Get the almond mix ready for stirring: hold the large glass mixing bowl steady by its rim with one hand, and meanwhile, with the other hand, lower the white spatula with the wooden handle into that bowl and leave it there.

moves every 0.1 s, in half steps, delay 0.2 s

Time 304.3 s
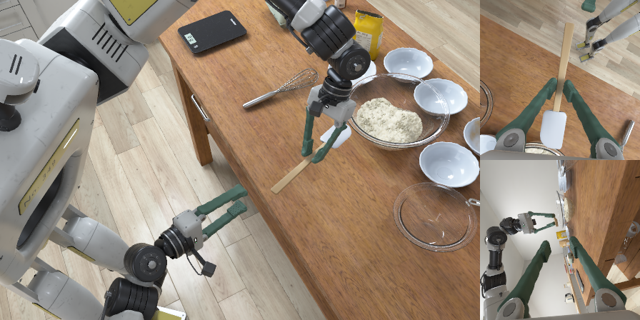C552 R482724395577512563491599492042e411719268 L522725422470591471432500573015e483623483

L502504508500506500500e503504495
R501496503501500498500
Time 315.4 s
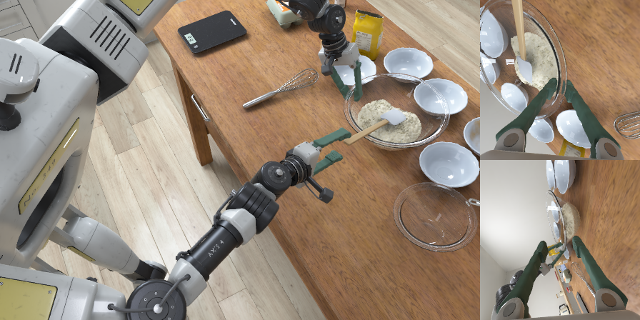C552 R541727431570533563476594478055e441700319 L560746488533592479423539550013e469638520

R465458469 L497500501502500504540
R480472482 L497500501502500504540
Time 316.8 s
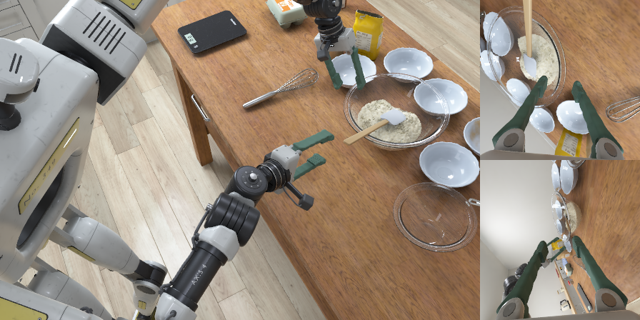C552 R530716421570533563476594478055e440699303 L557736490532592479422538550055e463632524

L485438510
L492464507
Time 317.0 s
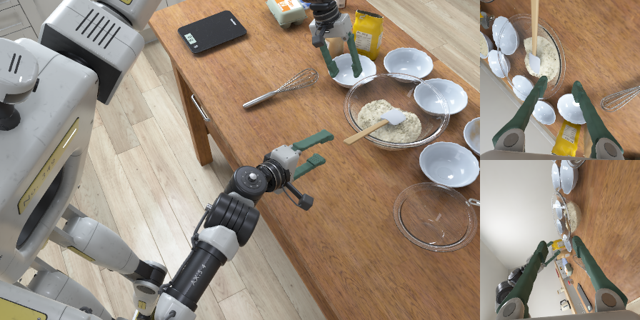C552 R529716421570533563476594478055e440699303 L553723492532592479422538550055e458628526

L498486503
hold
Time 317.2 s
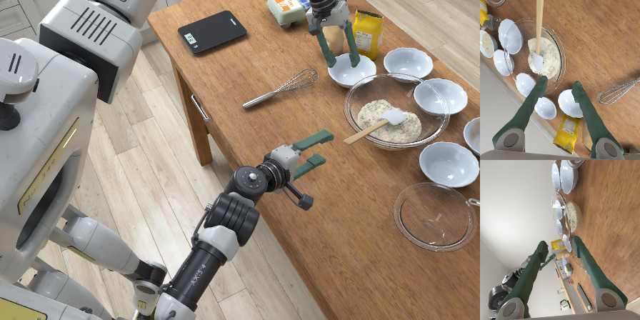C552 R529716421570533563476594478055e440699303 L551716494532592479422538550055e455626527

R500500500
hold
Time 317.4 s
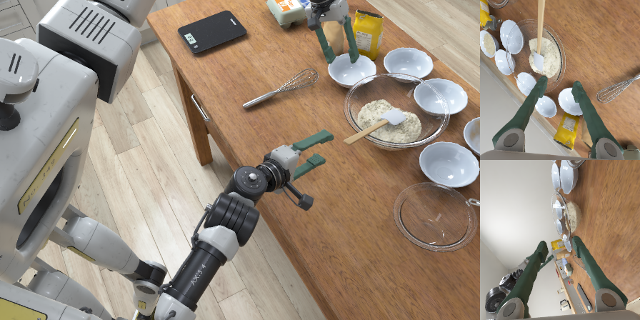C552 R529716421570533563476594478055e440699304 L551715494532593479422538550055e455625527

hold
hold
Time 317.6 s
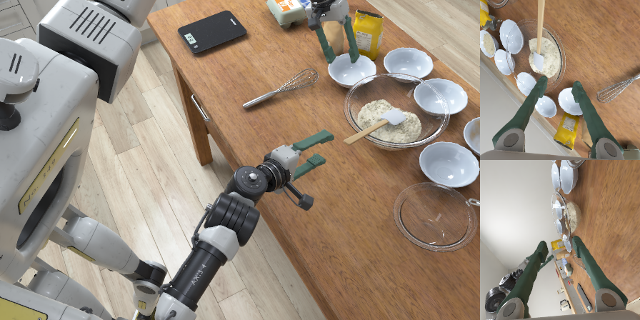C552 R529716421570533563476594478055e440699303 L551715494531593479422538550055e455625527

hold
hold
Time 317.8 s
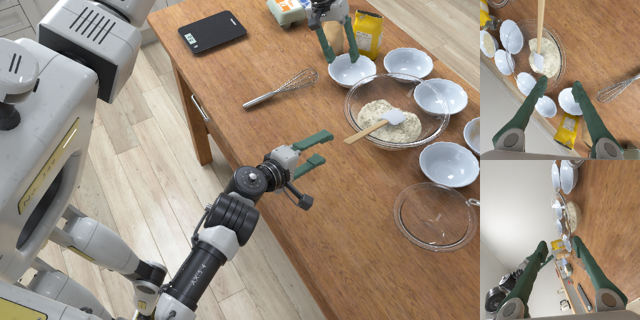C552 R529716421570533563476594478055e440699303 L551715494531593479422538550055e455625527

hold
hold
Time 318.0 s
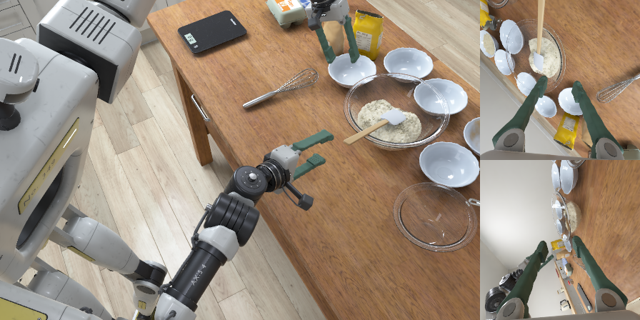C552 R529716421570533563476594478055e440699303 L551715494531593479422538550055e455625527

hold
hold
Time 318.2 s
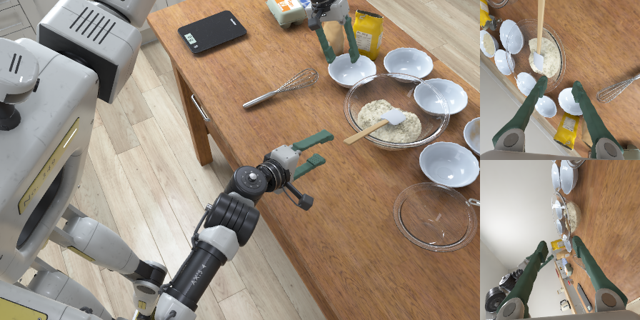C552 R529716421570533563476594478055e440699303 L551715494531593479422538550055e455625527

hold
hold
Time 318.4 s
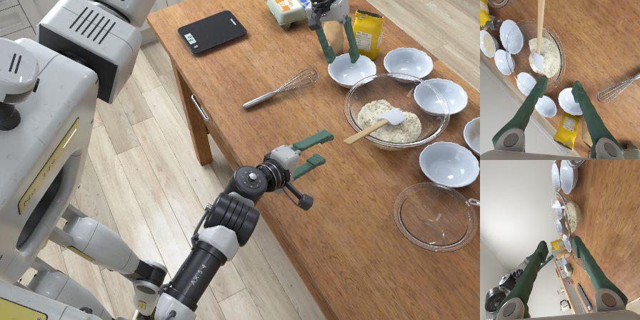C552 R529716421570533563476594478055e440699303 L551715494531593479422538550055e455625527

hold
hold
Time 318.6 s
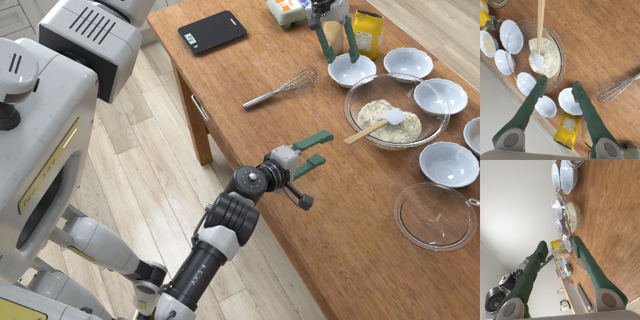C552 R529716421570533563476594478055e440699303 L551715494531593479422538550055e455625527

done
